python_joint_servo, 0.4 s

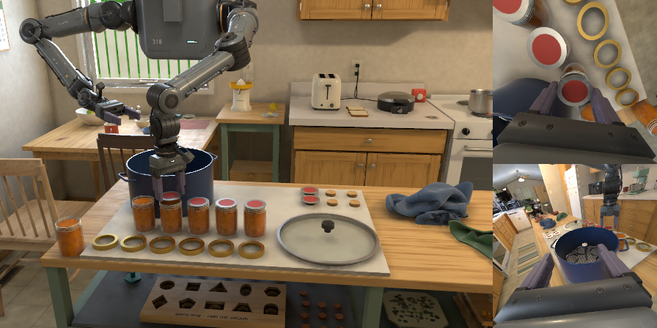R joints 8 85 -83 132 21 22 -151, 238 -154 273, 41 89 -21, 91 -42 0, 84. L joints 74 8 -102 49 -69 -2 1, 576 101 137, 0 0 -100, 75 -66 0, 64. Torso joints 711. Base. Camera 1730 491 665, -93 -13 -34, -14 99 0
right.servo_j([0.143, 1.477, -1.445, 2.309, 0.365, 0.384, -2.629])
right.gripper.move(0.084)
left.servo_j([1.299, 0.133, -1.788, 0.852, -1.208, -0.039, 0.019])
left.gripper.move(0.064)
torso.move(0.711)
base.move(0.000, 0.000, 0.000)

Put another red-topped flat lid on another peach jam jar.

left.servo_j([1.277, 0.119, -1.798, 0.820, -1.186, -0.039, 0.004])
left.gripper.move(0.054)
